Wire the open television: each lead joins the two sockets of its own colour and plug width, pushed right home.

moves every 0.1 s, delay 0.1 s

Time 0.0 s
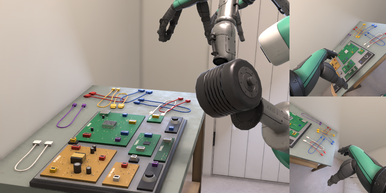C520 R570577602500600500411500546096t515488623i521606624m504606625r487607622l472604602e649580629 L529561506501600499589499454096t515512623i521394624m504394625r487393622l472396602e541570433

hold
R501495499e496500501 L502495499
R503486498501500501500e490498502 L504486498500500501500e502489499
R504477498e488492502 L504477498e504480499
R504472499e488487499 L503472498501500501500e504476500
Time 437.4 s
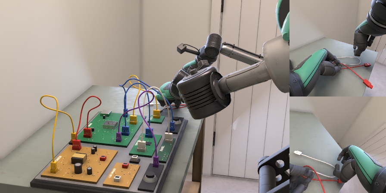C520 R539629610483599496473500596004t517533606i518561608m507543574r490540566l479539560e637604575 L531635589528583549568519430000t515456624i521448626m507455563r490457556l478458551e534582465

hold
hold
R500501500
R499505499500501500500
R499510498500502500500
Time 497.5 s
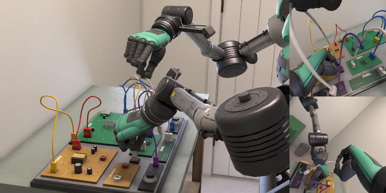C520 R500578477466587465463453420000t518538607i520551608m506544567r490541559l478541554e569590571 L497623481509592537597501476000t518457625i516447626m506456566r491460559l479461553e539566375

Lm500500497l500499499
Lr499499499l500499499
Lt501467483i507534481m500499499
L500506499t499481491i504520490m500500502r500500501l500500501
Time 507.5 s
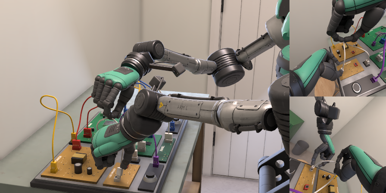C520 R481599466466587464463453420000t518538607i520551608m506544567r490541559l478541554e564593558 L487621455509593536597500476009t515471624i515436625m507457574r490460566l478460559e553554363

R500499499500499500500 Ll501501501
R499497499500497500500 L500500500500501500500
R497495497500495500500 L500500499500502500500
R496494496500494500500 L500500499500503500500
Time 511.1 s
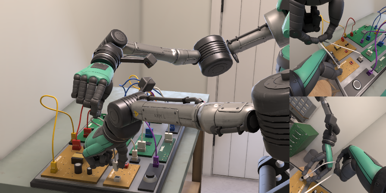C520 R475594455481587455493453412000t518538607i520550608m506544567r490541559l479541554e551580543 L487622458526590535587494452002t515466624i516441626m507457574r490460566l479461560e548556366

L500500500t500499499i500502499
Lt501495498i501506498m500500499r500500499l500500499
Lt501490497i502510496m500500497r500500497l500500497
Lt501489497l501500497
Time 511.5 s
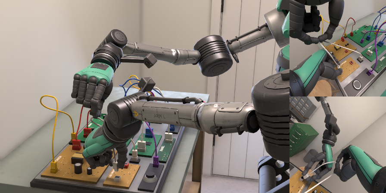C520 R475594455481587455493453412000t518538607i520550608m506544567r490541559l479541554e551580543 L487622458525590535587494452001t515466624i516443625m507457573r490460565l479461559e548556366

Lm500500497r500500497
Li501509497m500500497r500500497l501499497
Lm500500497
Lm500500497r500500497
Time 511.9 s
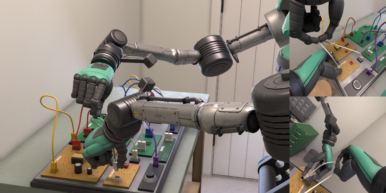C520 R475594455481587455493453412000t518538607i520550608m506544567r490541559l479541554e551580543 L487622458526590535587494452000t515465624i516443625m507457569r490460561l479460555e548556366

Lm500500497r500500497l500500498
R501500499500499500500 L501500499500498500500
R501500499500498500500e498496501 L501500499499494501500m500500497r500499497l500500498
R501501498500496500500e496493500 L502501498498488503500
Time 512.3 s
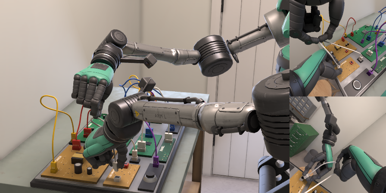C520 R475594454481587455494453412000t518538607i520550608m506544567r490541559l479541554e551580543 L487622458524590536589494455000t515465624i516443625m507456566r491460558l479460553e549556365

R502501498500494500500e496492498 L503501498498484504500m500500497l500499499
R502502498500494500500 L503500497498482505500
R501500499500495500500e497494497 L502499498498483505500m500499498r499499499l500499499
Re498495500 L501499499499489503500
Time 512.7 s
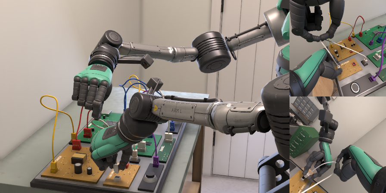C520 R476595454485587453501453412000t518538607i520550608m506544567r490541559l479541554e549577541 L487622457509593537598499478001t515465624i516443625m507456564r490459557l479459552e551556364

R501500500 L500500500500496501500
R500500500 Lr500498499l500499499
hold
hold
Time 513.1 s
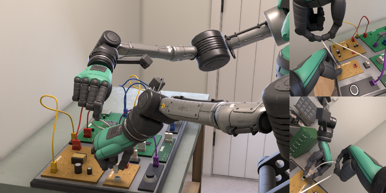C520 R476595454485587453502453412000t518538607i520550608m506544567r490541559l479541554e549576541 L487622457507593537598500481001t515465624i516443625m507455563r490457556l478458551e551556364

R500500500 L500500500501500500500
R501502500e500498503 L501500500
R501503500e500497505 L501501499502499499500
R501503501e500497504 L501501499
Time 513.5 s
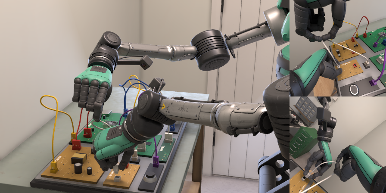C520 R476596454485587453502453412000t518538607i520550608m506544567r490541559l479541554e549576542 L488623457507592539598500482001t515465624i516443625m507455563r490457556l478458550e552556363

R501505500e500499503 L501504499
R501507500e500500502 L501507500
R500508500e500500502 L500508500
R500505500e500498502 L500506500
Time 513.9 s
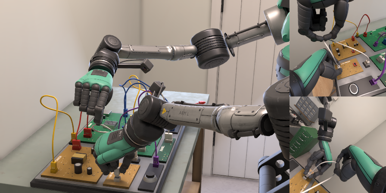C520 R476598454485587453502453412000t518538607i520550608m506544567r490541559l479541554e549575543 L488625457507592539598500482001t515465624i516443625m507455563r490457556l478458550e552556364

R500502500
hold
L500503499
hold
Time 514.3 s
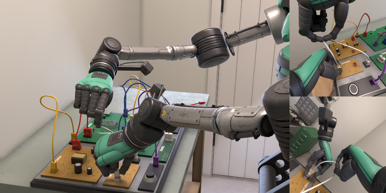C520 R476599454485587453502453412000t518538607i520550608m506544567r490541559l479541554e549575544 L488625457507592539598500482001t516465624i516443625m507455563r490457556l478458550e551556364

Lt500487496i502513496l500500501
L501505499t501478492i504521491m500500501r500500501
L501507498t502473488i505526487
L501508498m500499500
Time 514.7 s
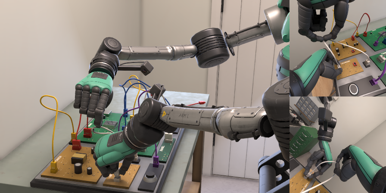C520 R476599454485587453502453412000t518538607i520550608m506544567r490541559l479541554e549575544 L488626457507592539598500482000t516464624i516443625m507455564r490457556l478458551e551556364

L501510497t502473488i505527487
Lm500500499r500500499
hold
hold
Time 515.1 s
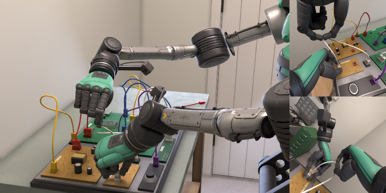C520 R476599454485587453502453412000t518538607i520550608m506544567r490541559l479541554e549575544 L488627457507592540598501482000t517463624i517443625m507455563r490457556l478458551e552557364

L500504499t500486495i502515494
L500502500t499500500i500501500r500500501
L500501500t500501500i500499500
Lt500501500i500498500
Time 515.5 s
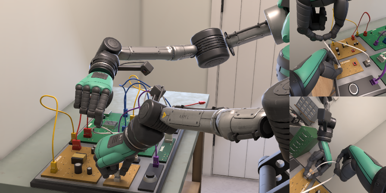C520 R476599454486587453502453412000t518538607i520550608m506544567r490541559l479541554e549575544 L488626457507592539598500482002t516465624i517442626m507455563r490457557l478458551e551557364

L500496499499502500500t500501500i500498500
L499489498499504501500t500502500i500498500
L498485497499504501500t500503500i499497500
L498486497498504500500
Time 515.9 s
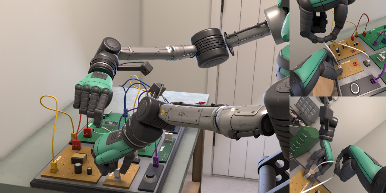C520 R476599454485587453502453412000t518538607i520550608m506544567r490541559l479541554e548575544 L487623456508592538598500478005t516467624i517439626m507455563r490457557l478458551e552555363

L499492499499503500500m500500503r500501502l500501501
Lt499501500m500501507r500500503l501503503
Lt499501500i499499500m500500505r500500504l500501503
Lm500503505r500501504l501501505
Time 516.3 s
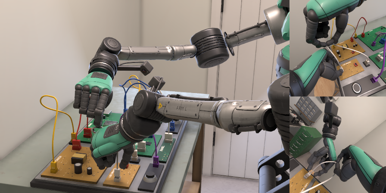C520 R476599454485587453502453412000t518538607i520550608m506544567r490541559l479541554e549575544 L487621456509593537597500476008t516469624i516437626m507456568r490458560l478460554e552555363

Lt499498501i500503500m499500506r500502506l501501506
L501499501t499496501i500506500m499500506r500502505
L502499503i501506500
Lt500494500i501506500
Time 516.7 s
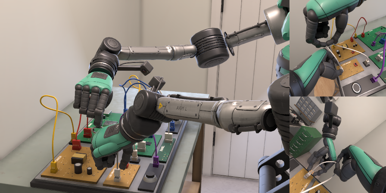C520 R476599454485587453502453412000t518538607i520550608m506544567r490541559l479541554e549575544 L487621456509593537597500476003t515466625i516441626m506456574r490460566l479461560e552555363

Lt500494500i501506500
Lt500494500i500506500
L500501500t500494499i501506499
L500504500t500492499i501507498
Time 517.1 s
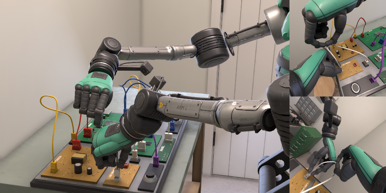C520 R476599454485587453502453412000t518538607i520550608m506544567r490541559l479541554e549575544 L487621456509593537597500476000t515462625i516446626m506456574r490460566l479461560e552555363

L501508499t500492499i501507498
L501509498t500492498
L501509497t501482493i503519493m500500497r500500498l500499498
Lt503472487i506530486r500500497l501500497
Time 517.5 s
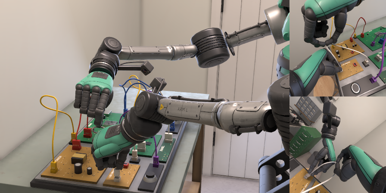C520 R476599454485587453502453412000t518538607i520550608m506544567r490541559l479541554e549575544 L488622456508592537597501475000t515461626i516446626m506456574r490460565l479461559e552555363

Lt503468485i506532484m500500497
Lm500500497r500500497l501500497
Lm500500497r500500497
Lt504465483i507533482m500500497l500500497
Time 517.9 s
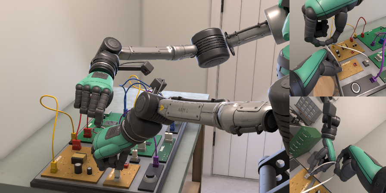C520 R476599454485587453502453412000t518538607i520550608m506544567r490541559l479541554e549575544 L488622456508592537597501475000t515461625i517447626m506456570r491460562l479461556e552555363

L500509498t504464481i507535480m500500497r500500497l500500498
L500511498t504463481m500500497l500500498
L500512498m500500497r499499497l500499498
L500511499i507536480m500500497
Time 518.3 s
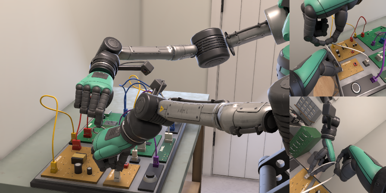C520 R476599454485587453502453412000t518538607i520550608m506544567r490541559l479541554e549575544 L487623456508592537597501475000t515461625i516447626m506456566r491460559l479461553e552555363

L500510499m501500497
Lm500499498r500499499l500499499
Lm500499498
Lr500499499l500499499
Lt504464481i507535480r500499499
L500508499t502475488i504524488m500501503r500500501l500500501
L500506499t500498497i500500498m500502507r500501504l501503503
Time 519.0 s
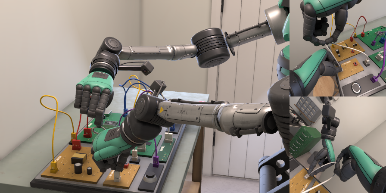C520 R477599454485587453502453412000t518538607i520550608m506544567r490541559l479541554e549575544 L487623456508592537597501475000t515461625i517447626m506455562r490458556l478459551e552555363

L500503500t500515499i499484499m500500508r500501508l500501505
L500501499t499518499i498480499m500499507r500501507l500501504
L499496497t499520500i498480500m500499504l500500503
L498491493t500508500i499492500r500500502
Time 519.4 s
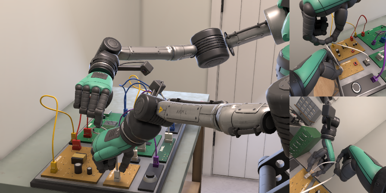C520 R476599454486587453502453412000t518538607i520550608m506544567r490541559l479541554e548575544 L487623455509593537597500476015t515474624i516432625m506456571r490460564l478460556e553555363

R503499500 L497489487t500501500m500500502r500500502l500500502
R505499500 L496488482i500502500
R509498501 L495487479m500501501l501500502
R514496502 L494487476m500501501
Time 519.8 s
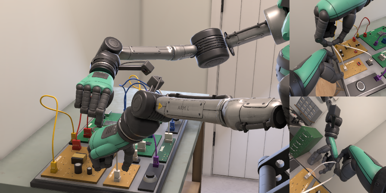C520 R477599454485587453502453412000t518538607i520550608m506544567r490541559l479541554e549576546 L486618449509593537597500476022t515478624i515428625m506456573r490460566l478461558e557551360

R520496502 L494487476
R525496502 L494488478
R528498502 L495490482
R528499501e509504522 L497493487
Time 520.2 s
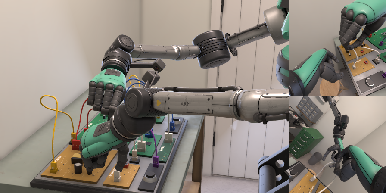C520 R486597455485587453502453412000t518538607i520550608m506544567r490541559l479541554e553579554 L483613440509593537597500476021t515478624i515428625m506457574r490460566l479461559e562548358

R525502501 L498496492
R521502501 L499498496
R515501500
R510500500t500505497i500496497
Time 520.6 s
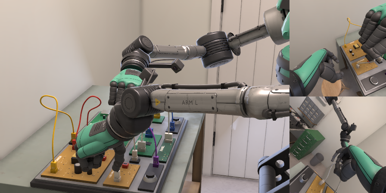C520 R496598455485587454502453412000t517538607i520550608m506544567r490541559l479541554e556580560 L482612437509593537597500476021t515478624i515428625m506457574r490460566l479461559e564547358

R505500500t501506497i501495496m500500499r500501499l500500499
Rm500500498r500501498
Rt501507497i501494496m500500497l500501498
Rt501507496i501493495r500501498
